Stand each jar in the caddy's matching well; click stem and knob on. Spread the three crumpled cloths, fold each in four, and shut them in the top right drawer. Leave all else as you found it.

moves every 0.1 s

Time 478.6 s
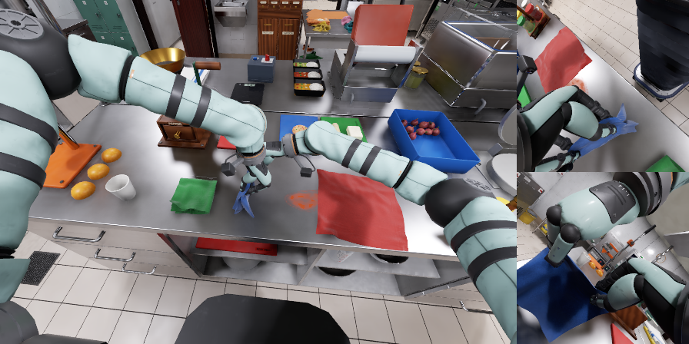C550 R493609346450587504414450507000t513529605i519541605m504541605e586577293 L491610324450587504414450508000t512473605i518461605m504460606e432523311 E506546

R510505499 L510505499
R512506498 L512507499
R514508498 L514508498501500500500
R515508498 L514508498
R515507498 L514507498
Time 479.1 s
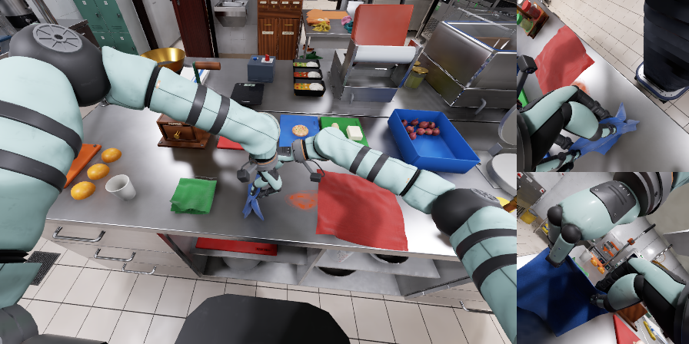C550 R501614346450586504414450507000t513529605i519541605m504541605e590580290 L499614324450586504414450507000t512473605i518461605m504460606e439527313 E506546

R515506498 L515507498
R515507498 L515507498
R515507498 L515506498
R515506498 L515506498
R514505499 L514506498
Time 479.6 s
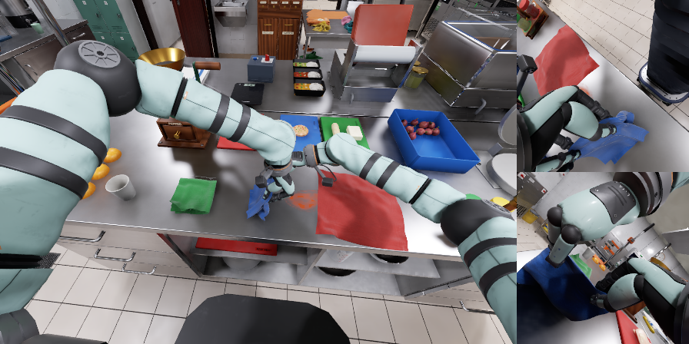C550 R509619345450586504414450507000t513529605i519541605m504541605e594583287 L508619324450586504414450507000t512473605i518461605m504460606e447531314 E506546

R512504499 L511504498
R507503498 L507502498
R504501498 L504501499
hold
hold
hold
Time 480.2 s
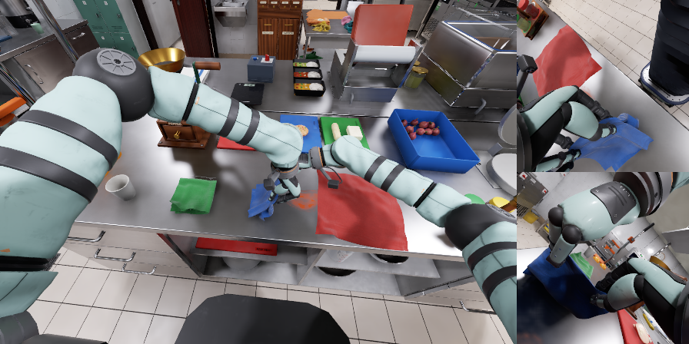C550 R513620345450587504414450507000t513529605i519541605m504541605e595584285 L511620324450587504414450507000t512473605i518461605m504460606e451533314 E506546

hold
hold
hold
L498499499
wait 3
R501498500 L501498499
R503498500 L503498499
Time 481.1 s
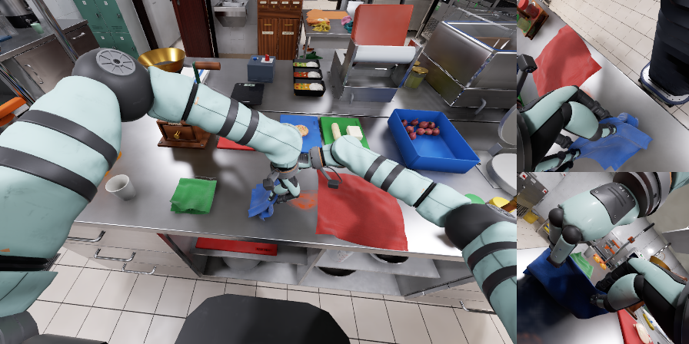C550 R513620345450587504414450507000t513529605i519541605m504541605e595584285 L510620324450587504414450507000t512473605i518461605m504460606e451533314 E506546

R506497500 L506497499
R509497500 L509497499
R512497500 L512497500
R513497501e502502497 L513497500
R512497501e501502498 L512497500500499500500
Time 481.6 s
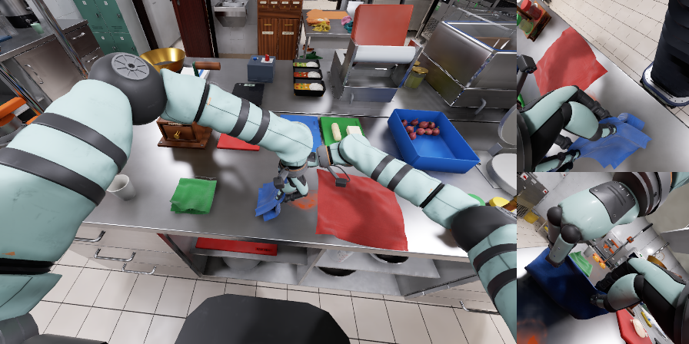C550 R518619346450587504414450507000t513529605i519541605m504541605e598584283 L516620324450587504414450507000t512473605i518461605m504460606e456535313 E506546

R510497500e502500499 L510497500
R506497500500500499500e501499500 L507497500
R503498500 L504498499
hold
hold
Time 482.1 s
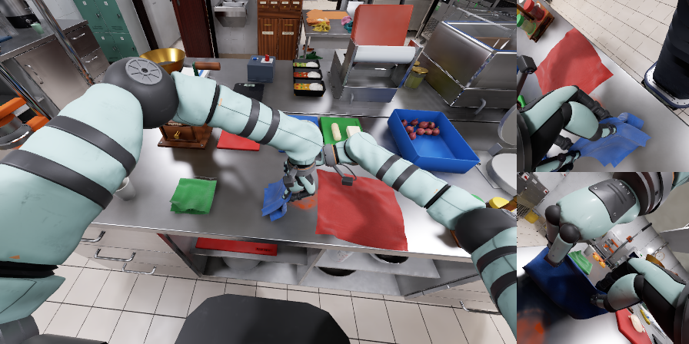C550 R522619346451587504413450507000t513529605i519541605m504541605e599584283 L520619325450586504414450507000t512473605i518461605m504460606e459536313 E506546

R499498499
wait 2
R501500499 L500499499
R502502499 L501501499
R504504499 L504504499
R506507499e497508497 L506507498
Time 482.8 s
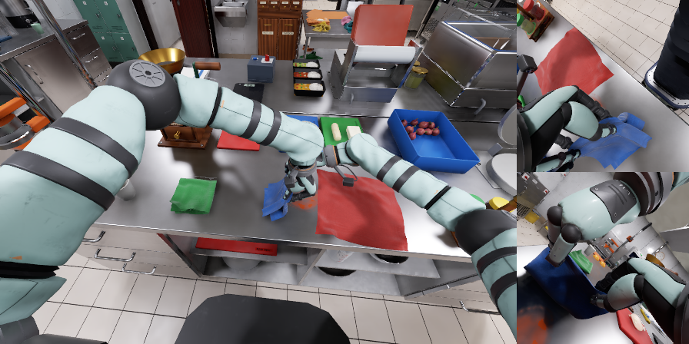C550 R523620346451587504413450507000t513529605i519541605m504541605e599585282 L521620325450586504414450507000t512473605i518461605m504460606e460537313 E506546

R508509499e496512496 L508509498
R509510499 L508511499
R509511499 L509511499e512511497
R509510499500500500500 L509511499e513512497
R510510499 L509511498e512513497
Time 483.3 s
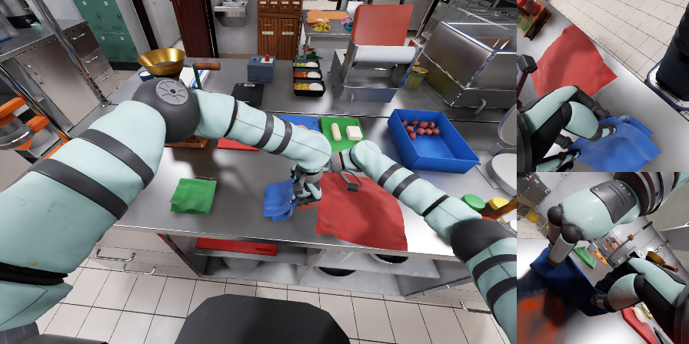C550 R529627346450587504414450507000t513529605i519541605m504541605e598589280 L526627325450586504414450507000t512473605i518461605m504460606e466542312 E506546

R510511499500500500500e495509497 L509511498500501499500
R509510499e493511496 L509510499
R509511498 L509510499
R508509499 L509510498
R508507499 L508507498
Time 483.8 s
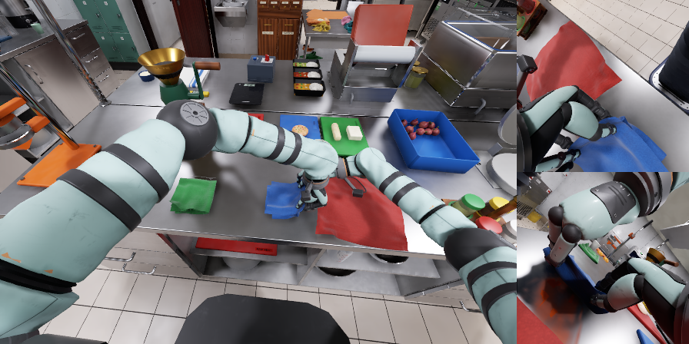C550 R534633346450587504414450507000t513529605i519541605m504541605e597593277 L532633325450587504414450508000t512473605i518461605m504460606e472549309 E506546

R505505499 L504505499
R503503499 L502502499
hold
hold
hold
L499499499
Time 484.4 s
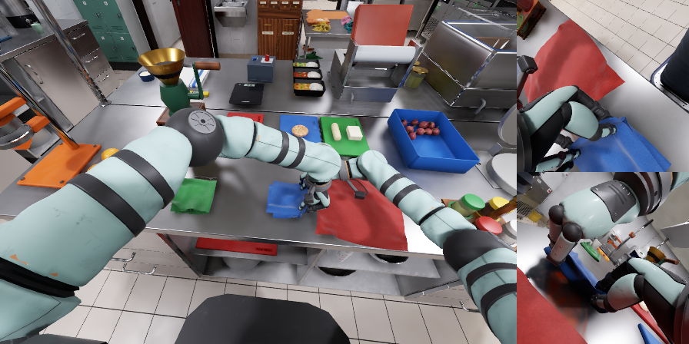C550 R536635346450587504414450507000t513529605i519541605m504541605e597594277 L534635325450587504414450507000t512473605i518461605m504460606e473551309 E506546

hold
R498498499
hold
hold
R499498499
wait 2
Rt501512496i498493497m500500499 Lt501486495i499505497m500501498
Rt500502499i499506500m500509500 Lt501497498i500492500m500491499
